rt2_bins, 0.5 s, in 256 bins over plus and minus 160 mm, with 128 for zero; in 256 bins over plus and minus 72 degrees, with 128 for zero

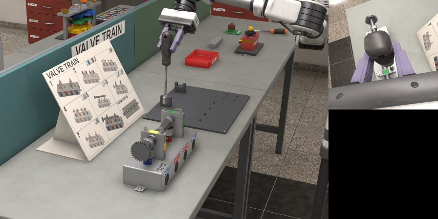R 613 488 1205, 10 75 -66, 99 -13 0, 32. Base. Camera 92 1967 1671, 31 -87 -39, -94 -35 3

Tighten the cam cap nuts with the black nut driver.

0 126 129 123 129 128 128 255 128 128 128
